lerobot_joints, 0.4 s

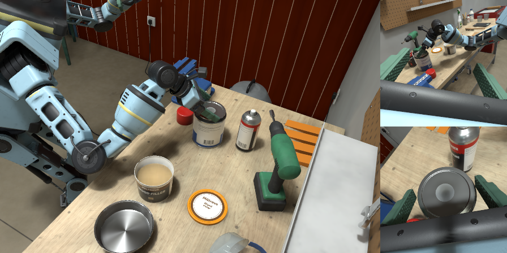R joints 60 47 -8 111 -140 88 25, 593 -416 1042, 74 -5 -67, -8 -100 -1, 102. L joints 78 30 -24 114 -66 64 -50, 435 49 1221, -7 -100 -7, -91 9 -40, 110. Torso joints 426. Camera 275 -1130 1658, 25 70 -67, 96 -29 5
{"right_j1.pos": 59.6, "right_j2.pos": 47.4, "right_j3.pos": -7.8, "right_j4.pos": 111.4, "right_j5.pos": -140.0, "right_j6.pos": 87.7, "right_j7.pos": 24.7, "right_grip.pos": 92, "left_j1.pos": 77.9, "left_j2.pos": 29.9, "left_j3.pos": -23.9, "left_j4.pos": 114.0, "left_j5.pos": -66.3, "left_j6.pos": 63.8, "left_j7.pos": -49.8, "left_grip.pos": 100, "t1.pos": 425.7}

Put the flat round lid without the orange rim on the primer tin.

{"right_j1.pos": 58.3, "right_j2.pos": 47.4, "right_j3.pos": -7.5, "right_j4.pos": 111.4, "right_j5.pos": -140.2, "right_j6.pos": 86.5, "right_j7.pos": 24.9, "right_grip.pos": 100, "left_j1.pos": 77.9, "left_j2.pos": 29.9, "left_j3.pos": -23.9, "left_j4.pos": 114.0, "left_j5.pos": -66.3, "left_j6.pos": 63.8, "left_j7.pos": -49.8, "left_grip.pos": 100, "t1.pos": 425.7}
